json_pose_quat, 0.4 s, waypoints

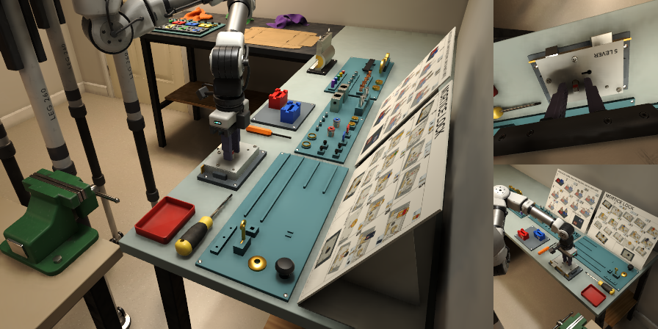R 602 -44 48, 0 0 -100, 1 100 0, 29. Camera 967 -723 529, -36 75 -56, 91 42 -2
{"arm": {"position": [0.602, -0.044, 0.048], "rotation": [0.000, -0.007, -1.000, -0.002], "gripper": 0.029}}

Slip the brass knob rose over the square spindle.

{"arm": {"position": [0.602, -0.044, 0.053], "rotation": [0.000, -0.006, -1.000, -0.002], "gripper": 0.042}}
